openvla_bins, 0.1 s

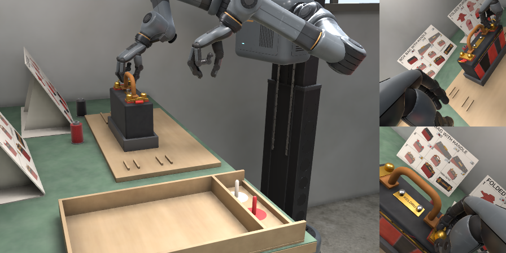R -211 -164 1496, 0 95 32, -89 15 -43, 9, tips 17 36 122, 25 64 124, 6 59 123, -13 40 64. L 47 -153 1172, 0 95 32, 100 -1 3, 22, tips 17 -27 124, 25 -66 125, 6 -66 125, -13 -41 66. Base. Camera 519, 1 -95 -32

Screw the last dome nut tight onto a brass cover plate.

127 128 128 127 170 143 0 128 128 128 128 128 128 128 128 128 128 128 128 128 128 128 128 128 128 60 128 128 128 128 128 128 128 128 128 128 128 128 128 128 128
